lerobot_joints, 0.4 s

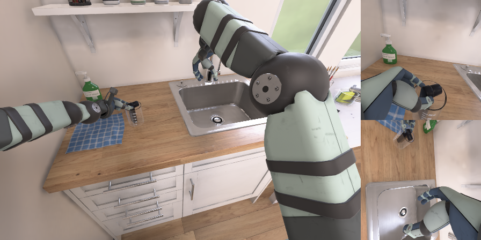R joints 139 1 17 43 49 -63 -76, 620 -242 230, -10 -41 -90, 86 42 -29, 58, tips 12 3 104, 20 74 106, 6 74 105, -8 34 55. L joints 130 11 24 80 -1 4 40, 707 58 100, 32 -76 -57, -91 -42 4, 14, tips 13 -20 104, 12 -55 105, 6 -38 52, -8 -36 47. Torso joints 645. Camera 138 -21 477, 74 -19 -65, -25 -97 0
{"right_j1.pos": 139.0, "right_j2.pos": 1.0, "right_j3.pos": 16.6, "right_j4.pos": 42.6, "right_j5.pos": 49.4, "right_j6.pos": -63.0, "right_j7.pos": -76.1, "right_grip.pos": 72, "right_thumb_x.pos": 12.2, "right_thumb_y.pos": 3.4, "right_thumb_z.pos": 104.5, "right_index_x.pos": 20.2, "right_index_y.pos": 74.2, "right_index_z.pos": 105.7, "right_middle_x.pos": 5.7, "right_middle_y.pos": 74.4, "right_middle_z.pos": 105.2, "right_ring_x.pos": -8.4, "right_ring_y.pos": 34.0, "right_ring_z.pos": 55.5, "left_j1.pos": 129.5, "left_j2.pos": 10.7, "left_j3.pos": 24.1, "left_j4.pos": 80.0, "left_j5.pos": -0.6, "left_j6.pos": 4.3, "left_j7.pos": 40.0, "left_grip.pos": 18, "left_thumb_x.pos": 12.6, "left_thumb_y.pos": -19.6, "left_thumb_z.pos": 104.3, "left_index_x.pos": 12.4, "left_index_y.pos": -55.3, "left_index_z.pos": 105.3, "left_middle_x.pos": 5.7, "left_middle_y.pos": -37.5, "left_middle_z.pos": 52.4, "left_ring_x.pos": -8.3, "left_ring_y.pos": -35.6, "left_ring_z.pos": 46.9, "t1.pos": 644.8}

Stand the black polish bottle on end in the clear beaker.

{"right_j1.pos": 138.8, "right_j2.pos": 0.9, "right_j3.pos": 16.5, "right_j4.pos": 42.4, "right_j5.pos": 49.3, "right_j6.pos": -63.1, "right_j7.pos": -76.0, "right_grip.pos": 73, "right_thumb_x.pos": 12.3, "right_thumb_y.pos": 3.6, "right_thumb_z.pos": 104.5, "right_index_x.pos": 20.2, "right_index_y.pos": 74.4, "right_index_z.pos": 105.7, "right_middle_x.pos": 5.7, "right_middle_y.pos": 74.3, "right_middle_z.pos": 105.2, "right_ring_x.pos": -8.4, "right_ring_y.pos": 34.0, "right_ring_z.pos": 54.9, "left_j1.pos": 129.1, "left_j2.pos": 10.7, "left_j3.pos": 24.1, "left_j4.pos": 79.9, "left_j5.pos": -0.7, "left_j6.pos": 4.6, "left_j7.pos": 39.9, "left_grip.pos": 0, "left_thumb_x.pos": 13.5, "left_thumb_y.pos": -35.0, "left_thumb_z.pos": 100.5, "left_index_x.pos": 14.5, "left_index_y.pos": -40.2, "left_index_z.pos": 100.4, "left_middle_x.pos": 5.7, "left_middle_y.pos": -37.6, "left_middle_z.pos": 53.2, "left_ring_x.pos": -8.3, "left_ring_y.pos": -35.6, "left_ring_z.pos": 46.8, "t1.pos": 644.8}
